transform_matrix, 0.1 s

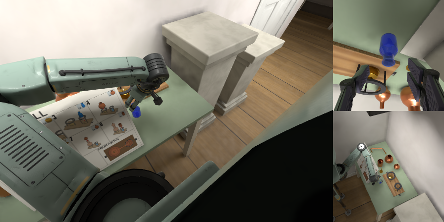R 622 -166 115, 46 19 -87, -40 92 0, 66. Base. Camera 216 -43 587, 48 -35 -81, -58 -81 0
matrix: -0.796 -0.396 0.458 0.622 -0.346 0.918 0.193 -0.166 -0.497 -0.005 -0.868 0.115; gripper: 0.066
base: 0.000 0.000 0.000

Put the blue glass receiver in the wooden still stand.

matrix: -0.797 -0.395 0.456 0.622 -0.345 0.919 0.193 -0.166 -0.495 -0.004 -0.869 0.105
